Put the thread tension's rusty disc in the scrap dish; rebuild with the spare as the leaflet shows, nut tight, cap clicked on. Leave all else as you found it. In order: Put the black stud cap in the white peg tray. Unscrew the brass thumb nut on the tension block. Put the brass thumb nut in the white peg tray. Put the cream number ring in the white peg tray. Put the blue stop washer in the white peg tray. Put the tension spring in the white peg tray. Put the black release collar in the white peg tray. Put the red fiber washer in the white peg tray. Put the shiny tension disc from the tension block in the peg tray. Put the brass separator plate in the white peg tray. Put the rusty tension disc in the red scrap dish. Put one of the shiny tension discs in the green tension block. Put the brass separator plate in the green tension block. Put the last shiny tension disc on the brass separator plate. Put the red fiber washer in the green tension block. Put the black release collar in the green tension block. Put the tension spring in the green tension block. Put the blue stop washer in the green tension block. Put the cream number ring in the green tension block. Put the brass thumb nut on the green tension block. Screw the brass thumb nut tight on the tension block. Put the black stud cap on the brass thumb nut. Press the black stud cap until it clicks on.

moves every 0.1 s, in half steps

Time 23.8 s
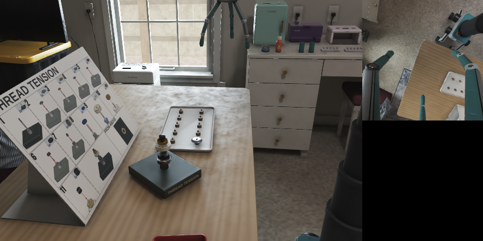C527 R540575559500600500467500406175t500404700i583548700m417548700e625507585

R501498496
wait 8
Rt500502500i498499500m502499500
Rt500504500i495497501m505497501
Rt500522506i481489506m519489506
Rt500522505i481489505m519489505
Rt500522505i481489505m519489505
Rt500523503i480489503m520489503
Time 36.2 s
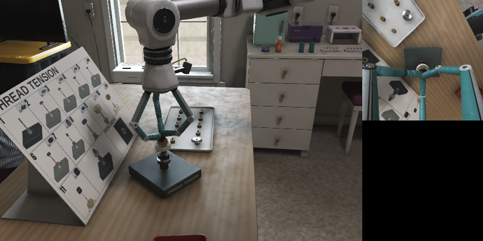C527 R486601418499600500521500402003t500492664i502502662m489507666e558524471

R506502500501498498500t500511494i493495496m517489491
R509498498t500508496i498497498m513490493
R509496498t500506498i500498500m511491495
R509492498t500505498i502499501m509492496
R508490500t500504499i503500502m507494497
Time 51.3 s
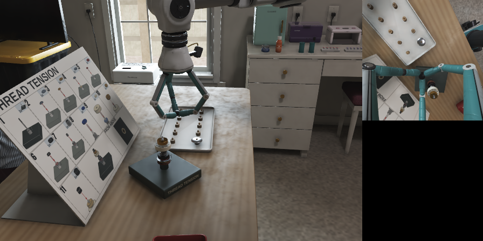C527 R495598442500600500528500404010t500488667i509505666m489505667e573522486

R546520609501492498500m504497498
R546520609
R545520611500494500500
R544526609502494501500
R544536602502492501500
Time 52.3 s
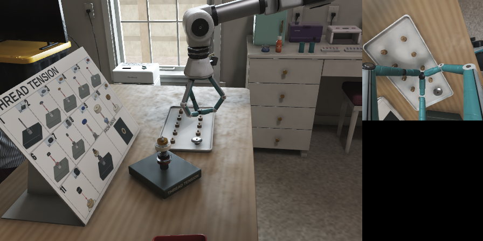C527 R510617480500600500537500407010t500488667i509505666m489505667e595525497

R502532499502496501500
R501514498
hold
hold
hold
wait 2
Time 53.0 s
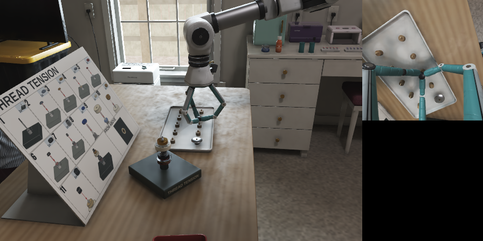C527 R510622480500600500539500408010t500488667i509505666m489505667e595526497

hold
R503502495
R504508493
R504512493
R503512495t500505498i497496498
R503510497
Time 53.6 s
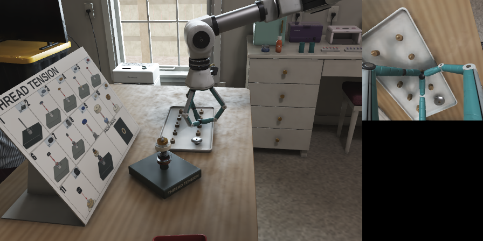C527 R511625480500600500539500408010t500488667i509505666m489505667e595527496

R501506498
R501502498
hold
hold
Rt500504498i497497498m503497499
Rt500501499i499499499m501499499
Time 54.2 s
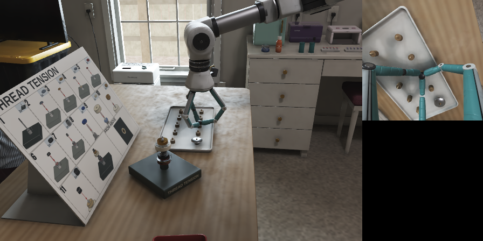C527 R511626480500600500539500408010t500488667i509505666m489505667e595528496

Rt500499500i501500500m499500500
Rt500499500i501501500m499501500
Rt500498500i502501500m498501500
Rt500498500i502501500m498501500
Rt500494500i505503500m495503500
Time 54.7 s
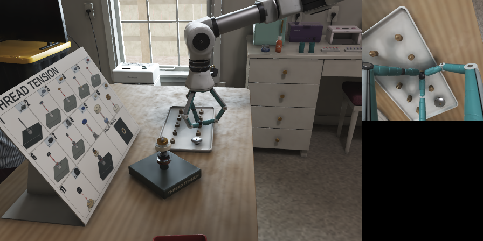C527 R511626480500600500539500408015t500485668i511506666m487507667e595528496

Rt500492500i508505501m494504500
Rt500494500m495504500
hold
hold
R501492496
R501484496
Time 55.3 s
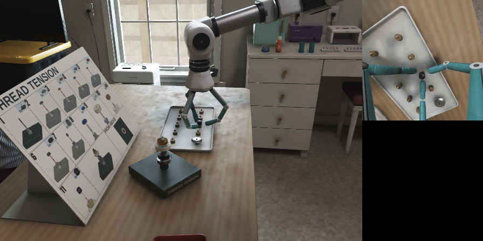C527 R511626480500600500539500408031t500478668i519511667m481511667e595528496

R501470498
R501458498500504500500
R500442492500514500500
R495428480500528500500e500472508
R483420454500540500500e483474502
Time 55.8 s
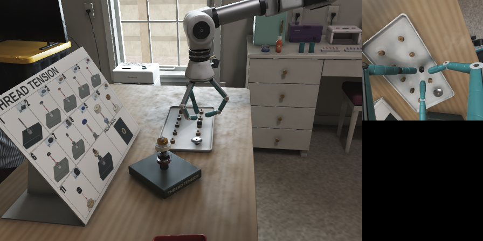C527 R510616479500600500532500405031t500478668i519511667m481511667e595524498

R474424427500546500500e465478493
R463438404500548500500e449494481
R458450392500548500500e441500472
R456460385500548500500
R456462385500548500500
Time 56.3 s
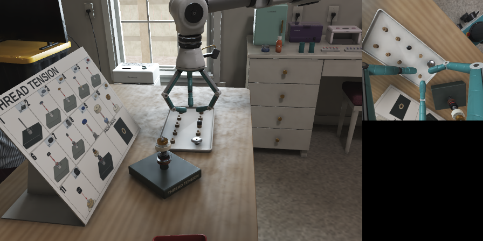C527 R503604460500600500497500400031t500478668i519511667m481511667e585522493

R456464385500548500500
R456464383498548499500
R456466383498550499500
R456466385500550500500
R456470389500548500500
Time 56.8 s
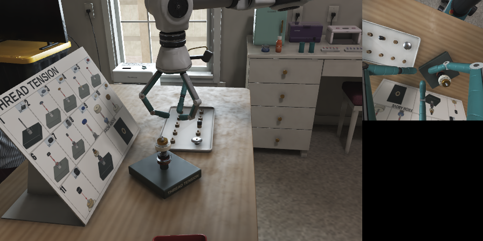C527 R493597435500600500461500408031t500478668i519511667m481511667e568523482

R461476397500546500500
R470496416500542500500
R479514439500538500500
R489524464499532502500
R496522484499526502500
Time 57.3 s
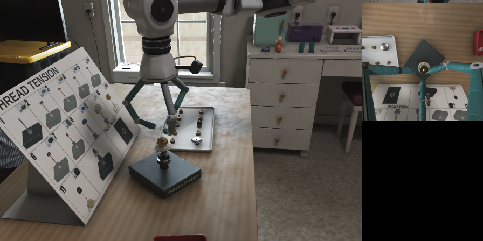C527 R486596419500600500435500424031t500478668i519511667m481511667e558525471

R502514494
hold
hold
hold
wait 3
R501508496
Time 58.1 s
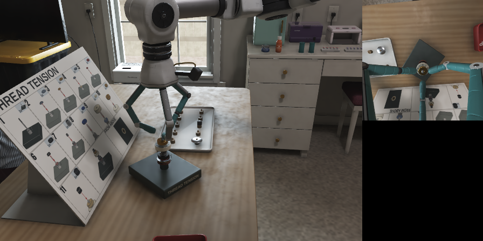C527 R486599418500600500430500428031t500478668i519511667m481511667e558527470

R501518496
R501528496
R501530498
R502524499
R502514499
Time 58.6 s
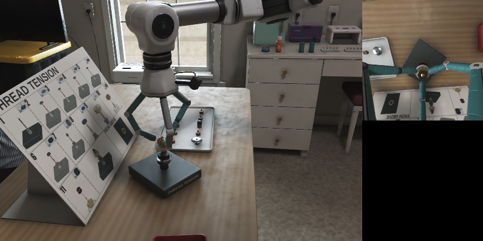C527 R486604418500600500430500428031t500478668i519511667m481511667e559529470

hold
R501500498
hold
hold
Rt500505500i496498500m504497500
R503498497500492500500
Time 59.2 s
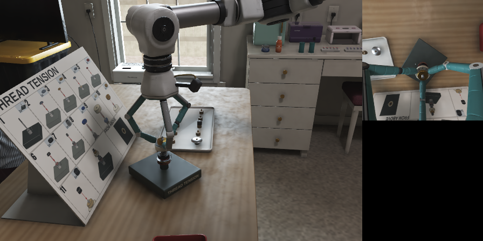C527 R486605418500600500430500428027t500480668i517510667m483510667e559529470

R503498497502454501500t500505500i496498500m504497500
R501498496502410501500t500505500i496498500m504498500
R501498498500378500500t500505500i496498500m500501500
R501498496500366500500t500501499i499499499m502501499
R503498497500364500500t500504497i495497497m507498497
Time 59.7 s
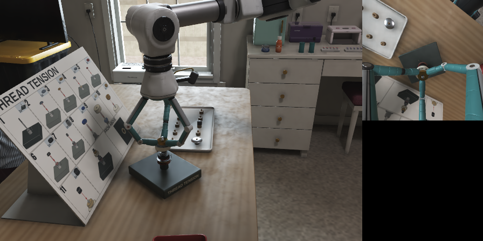C527 R486605418500600500496500400021t500484668i514509668m484509668e558527470

R501498496502362501500t500508494i491494494m512494494
R501498498502362501500t500511493i489493493m514492492
R503498497500362500500m512492493
R503496497500364500500
R503496497500362500500t500510495
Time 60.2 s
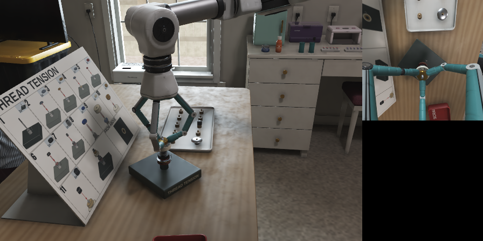C527 R486605418500600500583500445019t500485667i513508666m486508667e557524471

R503496497500362500500
R503496497500362500500
R503496497502362501500
R503496497499362502500
R503496497499362502500
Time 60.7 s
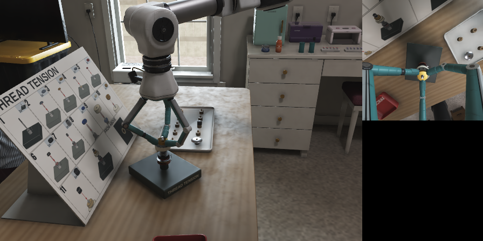C527 R486605418500600500590500543019t500485667i513508666m486508667e556521471

R503496497500364500500
R503496497500364500500
R503496497500362500500
R503496497500362500500
R503498497500362500500
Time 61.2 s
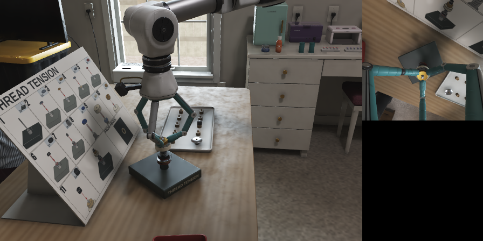C527 R486605418500600500510500600019t500485667i514508666m486508667e556518471

R503498497500364500500
R502496499500362500500
R502498499500362500500
R502498499500362500500
R502498499500364500500
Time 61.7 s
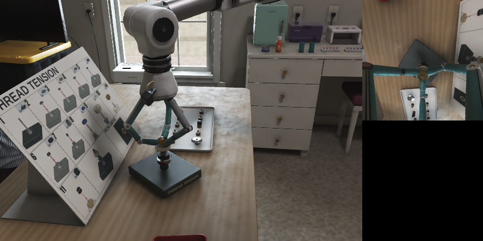C527 R486605418500600500420500560019t500485667i513509666m486508667e555516471

R502498499500364500500
R502498499500362500500
R502498499500370500500
R502498499500408500500i489492494m510491493
R502498499500452500500
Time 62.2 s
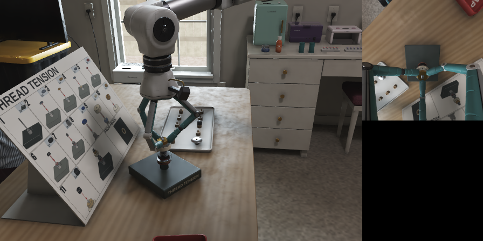C527 R486605418500600500403500476019t500485667i513509666m486508667e555515471

hold
hold
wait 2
Rt500505497i495496497m506496497
R502498499500510500500t500501500i499500500m501500500
R502498499500548500500t500499500i501500500m499500500
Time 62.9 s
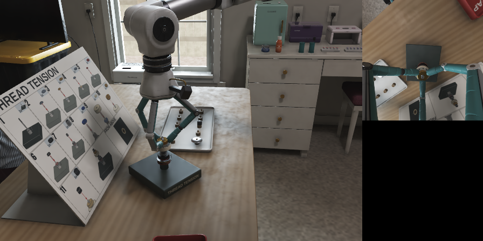C527 R486605418500600500403500475020t500484667i514509667m485509667e555515471

R502498499500592500500t500498500i501501500m499500500
R501498498502622501500t500497500i502501500m498500500
R501498498502634501500t500497500m498501500
R501496496500636500500i501501500
R501498496499636502500
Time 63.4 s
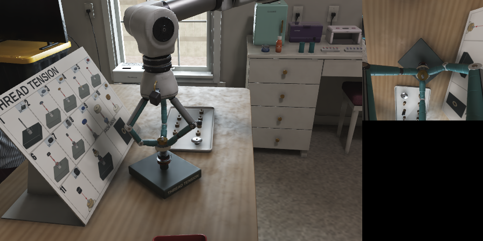C527 R486605418500600500421500561026t500481667i516510667m482510667e555516471

R501498496499636502500
R501498496500638500500t500499500i501500500
R501498498500638500500
R501498498500638500500e502504501
R501496496500636500500
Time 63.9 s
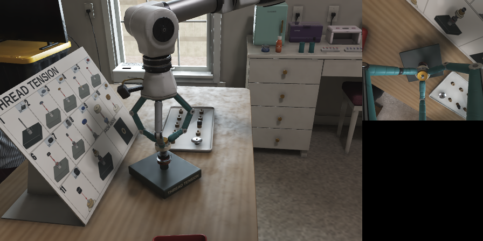C527 R486605418500600500511500599028t500480667i517511667m482510667e556518471

R501496496500636500500
R501498496500636500500
R501498498502638501500
R502498499502638501500
R501498496500638500500
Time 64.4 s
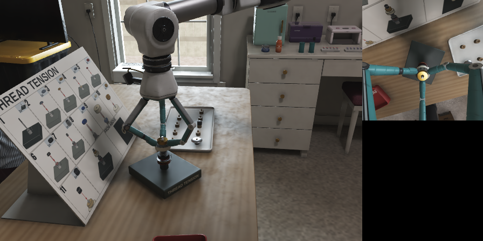C527 R486605418500600500591500542028t500480667i517511667m482510667e556520471

R501498496500636500500
R501498498500636500500
R502498499500636500500
R503498497500636500500
R502498499500638500500
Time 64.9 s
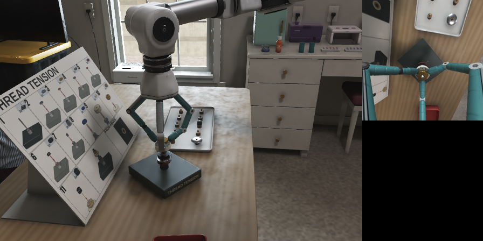C527 R486605418500600500583500444028t500480667i517511667m482510667e557523471

R501498498502638501500
R501498496500638500500
R501496496500636500500
R501498498500636500500
R501498498500636500500
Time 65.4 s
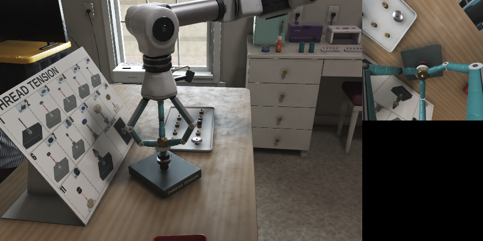C527 R485605418500600500506500400028t500480667i517511667m482510667e558526470

R503498497500638500500
R502496499500630500500
R503498497500592500500
hold
hold
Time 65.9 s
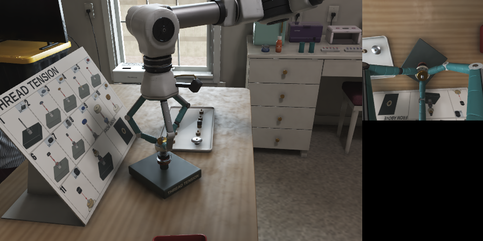C527 R486605418500600500432500427028t500480667i517511667m482510667e559529469

hold
hold
Rt500502500i498498500m503499500
R501496498500490500500t500504500i496497500m504498500
R501496498500452500500t500504500m504498500
R501498498500410500500t500504500i496498500m501500500
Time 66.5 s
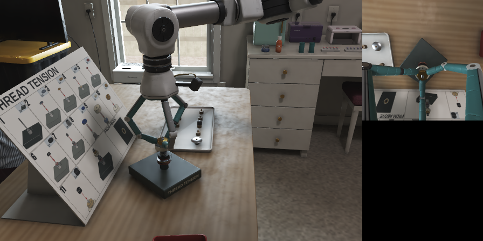C527 R486605418500600500438500422022t500483667i515508667m485508668e558529469

R502498499500380500500t500501499i499499499m502499498
R503498497502368501500t500504498i495497497m506497497
R501498496500364500500t500506496i492495495m510495495
R501498496500362500500t500507496i491494495m511495495
R501496498500362500500
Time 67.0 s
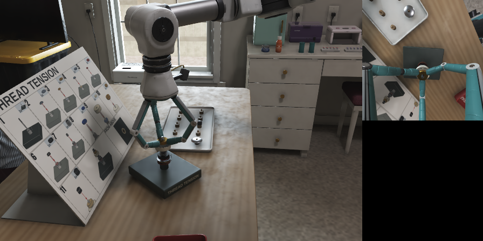C527 R486605418500600500537500407019t500484666i514508667m486507667e558525470

R502496499500362500500m509496495
R502496499502364501500
R502496499502364501500
R502496499500364500500
R501496498500362500500
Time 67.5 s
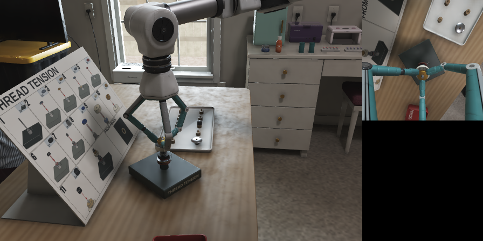C527 R486605418500600500599500484019t500484666i514508667m486507667e557522470

R501496498500362500500
R501496498500362500500
R501496498500364500500
R501496498500364500500
R501496498500364500500
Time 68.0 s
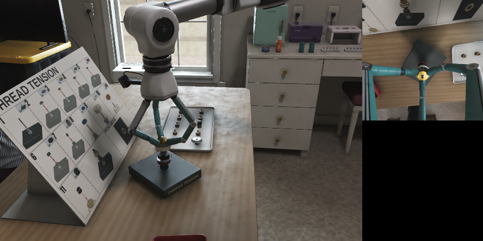C527 R486605418500600501572500569019t500484666i514508667m486507667e556519471

R501496498500362500500
R501496498498362499500
R501496498498362499500
R501496498500362500500
R501496496500364500500m510497496
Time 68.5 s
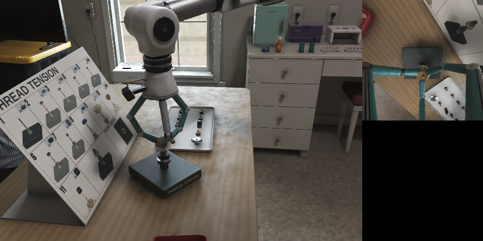C527 R486605418500600500478500598019t500484666i514508667m486507667e556517471

R501496496500364500500
R501496496500364500500
R501496496500362500500
R501496496500362500500
R501496496502362499500
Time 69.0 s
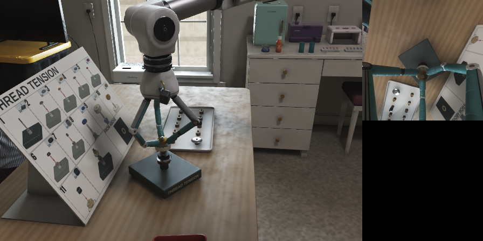C527 R486605418500600500403500522019t500484666i514508667m486508667e555515472

R501496496502370499500
R501496496500408500500
R501496496500452500500
hold
Rt500505498i493495496m508498496
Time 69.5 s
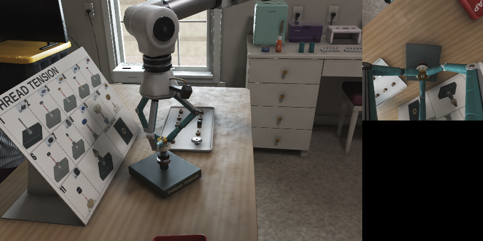C527 R486605418500600500404500472019t500484666i514508667m486508667e555514471

Rt500503499i494496497m507498497
Rt500504498i493496496m508498496
Rt500502499i496498498m504499498
R503496497500502500500t500500499i499500500m500499500
R503496497500526500500t500499500i501501500m499500500
R502498499500570500500t500499500i501501500m499501500
R502498499500608500500t500498500i502501500m499501500
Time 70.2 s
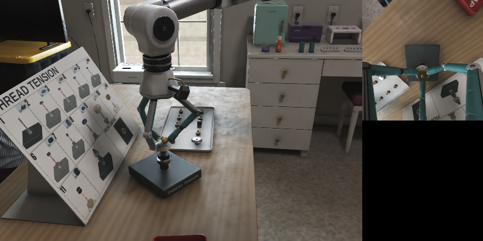C527 R486605418500600500402500480022t500482667i515508667m485509668e555515471

R501498498500628500500
R501498498500634500500m499500500
R501498498500638500500
R503498497500638500500i501501500m498501500
R502498499500638500500
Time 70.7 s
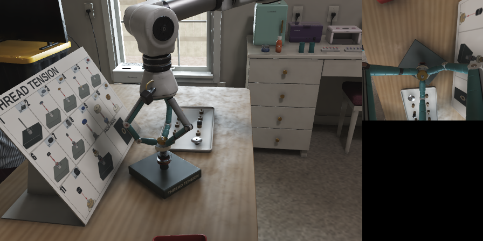C527 R485605418500600500435500576026t500480667i517509667m483509668e555517471

R502498499500636500500
R501498498500636500500t500499501e502506501
R501496496500636500500
R501496496500638500500
R501498496500638500500
